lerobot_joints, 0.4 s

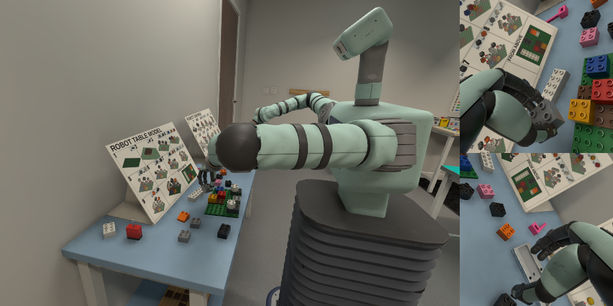R joints 29 99 -37 117 97 -41 20, 442 -370 132, 0 0 -100, 91 42 0, 46, tips 13 10 105, 18 68 105, 3 69 105. L joints 89 45 -91 102 67 -52 71, 515 25 90, 1 -1 -100, -80 60 -1, 26, tips 13 -19 104, 19 -57 106, 3 -58 105. Torso joints 256. Base. Camera 291 714 483, 19 -92 -33, -97 -22 5
{"right_j1.pos": 29.3, "right_j2.pos": 99.3, "right_j3.pos": -37.0, "right_j4.pos": 117.1, "right_j5.pos": 96.7, "right_j6.pos": -41.2, "right_j7.pos": 20.0, "right_grip.pos": 57, "right_thumb_x.pos": 12.7, "right_thumb_y.pos": 9.6, "right_thumb_z.pos": 104.6, "right_index_x.pos": 17.6, "right_index_y.pos": 68.3, "right_index_z.pos": 105.2, "right_middle_x.pos": 3.4, "right_middle_y.pos": 68.7, "right_middle_z.pos": 105.2, "left_j1.pos": 88.6, "left_j2.pos": 45.4, "left_j3.pos": -91.0, "left_j4.pos": 102.4, "left_j5.pos": 67.3, "left_j6.pos": -51.7, "left_j7.pos": 71.3, "left_grip.pos": 32, "left_thumb_x.pos": 12.8, "left_thumb_y.pos": -19.3, "left_thumb_z.pos": 104.3, "left_index_x.pos": 18.9, "left_index_y.pos": -57.1, "left_index_z.pos": 105.5, "left_middle_x.pos": 3.0, "left_middle_y.pos": -58.0, "left_middle_z.pos": 104.9, "t1.pos": 255.9, "forward.pos": 0.0, "left.pos": 0.0, "turn_left.pos": 0.0}

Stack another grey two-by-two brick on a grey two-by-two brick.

{"right_j1.pos": 29.3, "right_j2.pos": 99.3, "right_j3.pos": -37.0, "right_j4.pos": 117.1, "right_j5.pos": 96.6, "right_j6.pos": -41.2, "right_j7.pos": 20.0, "right_grip.pos": 58, "right_thumb_x.pos": 12.7, "right_thumb_y.pos": 8.7, "right_thumb_z.pos": 104.6, "right_index_x.pos": 17.6, "right_index_y.pos": 68.1, "right_index_z.pos": 105.3, "right_middle_x.pos": 3.4, "right_middle_y.pos": 68.7, "right_middle_z.pos": 105.1, "left_j1.pos": 89.3, "left_j2.pos": 45.9, "left_j3.pos": -92.2, "left_j4.pos": 106.1, "left_j5.pos": 71.6, "left_j6.pos": -43.8, "left_j7.pos": 53.0, "left_grip.pos": 13, "left_thumb_x.pos": 15.9, "left_thumb_y.pos": -48.0, "left_thumb_z.pos": 94.1, "left_index_x.pos": 17.2, "left_index_y.pos": -37.6, "left_index_z.pos": 98.9, "left_middle_x.pos": 3.3, "left_middle_y.pos": -48.2, "left_middle_z.pos": 101.6, "t1.pos": 256.0, "forward.pos": 0.0, "left.pos": 0.0, "turn_left.pos": 0.0}
